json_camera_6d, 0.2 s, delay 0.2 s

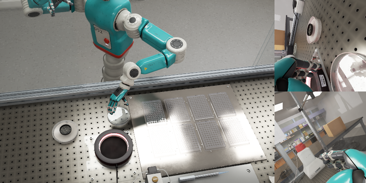R -272 -306 1086, 65 63 -43, -75 45 -48, 63, tips 10 -8 81, 14 69 82, 3 70 83, -8 70 80, -19 69 68. L -76 65 1202, 13 85 51, 87 -35 35, 63, tips 10 8 81, 14 -67 83, 3 -69 83, -8 -69 81, -19 -63 70. Camera 1024, 5 -64 -77
{"right": {"position": [-0.272, -0.306, 1.086], "rotation": [0.114, -0.634, -0.765, -0.752, 0.448, -0.483], "gripper": 0.063, "thumb": [0.010, -0.008, 0.081], "index": [0.014, 0.069, 0.082], "middle": [0.003, 0.070, 0.083], "ring": [-0.008, 0.070, 0.080], "little": [-0.019, 0.069, 0.068]}, "left": {"position": [-0.076, 0.065, 1.202], "rotation": [-0.475, -0.397, 0.785, 0.870, -0.347, 0.351], "gripper": 0.063, "thumb": [0.010, 0.008, 0.081], "index": [0.014, -0.067, 0.083], "middle": [0.003, -0.069, 0.083], "ring": [-0.008, -0.069, 0.081], "little": [-0.019, -0.063, 0.070]}}

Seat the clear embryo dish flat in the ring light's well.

{"right": {"position": [-0.272, -0.306, 1.085], "rotation": [0.114, -0.635, -0.764, -0.752, 0.447, -0.484], "gripper": 0.063, "thumb": [0.010, -0.008, 0.081], "index": [0.014, 0.069, 0.082], "middle": [0.003, 0.070, 0.083], "ring": [-0.008, 0.070, 0.080], "little": [-0.019, 0.069, 0.068]}, "left": {"position": [-0.077, 0.082, 1.222], "rotation": [-0.475, -0.397, 0.785, 0.870, -0.347, 0.351], "gripper": 0.043, "thumb": [0.010, -0.004, 0.083], "index": [0.014, -0.065, 0.084], "middle": [0.003, -0.064, 0.083], "ring": [-0.009, -0.065, 0.080], "little": [-0.018, -0.065, 0.069]}}
